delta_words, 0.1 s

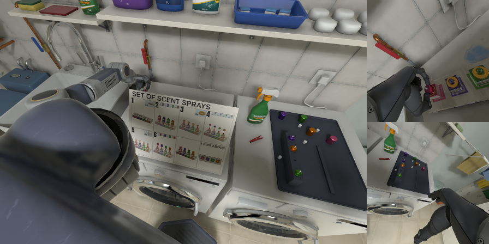R 462 422 -48, 0 100 0, 63 0 78, 96, tips 15 -12 123, 21 106 124, 4 106 125, -13 107 122, -28 104 102. L -215 594 675, 0 100 0, -30 0 -95, 5, tips 10 -33 106, 24 -61 108, 7 -45 68, -10 -42 61, -22 -41 56. Base. Head 39 52. Camera 677, 0 79 62, 100 0 0

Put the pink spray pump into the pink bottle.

R right 0t500500500 L left 1 down 1 tipaway 0 close 5t501492497i501509497m500500499r500500500l501500500 B500500500
